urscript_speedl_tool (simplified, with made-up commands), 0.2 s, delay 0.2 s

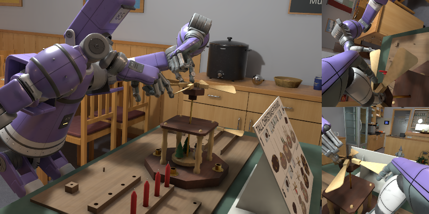R -6 208 935, 31 83 45, 94 -22 -25, 59, tips 15 -4 124, 15 97 125, 6 43 75, -10 41 66. L 93 172 1057, 27 84 -46, 84 3 54, 13, tips 15 -27 125, 15 -67 125, 7 -44 74, -10 -40 66. Base. Camera 485, 2 25 97, 100 -6 0

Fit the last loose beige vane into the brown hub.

right: speedl(in_tool([0.000, 0.000, 0.000, 0.00, 0.00, 0.00]), a=5)
right: rq_move(98)
right: set_thumb([0.000, 0.000, 0.000])
right: set_index([0.000, 0.000, 0.000])
right: set_middle([0.000, 0.000, 0.000])
right: set_ring([0.000, 0.000, 0.000])
left: speedl(in_tool([-0.010, 0.091, -0.063, -0.41, 0.07, -0.76]), a=5)
left: rq_move(220)
left: set_thumb([0.000, 0.000, 0.000])
left: set_index([0.000, 0.000, 0.000])
left: set_middle([0.000, 0.000, 0.000])
left: set_ring([0.000, 0.000, 0.000])
set_base([0.000, 0.000, 0.00])
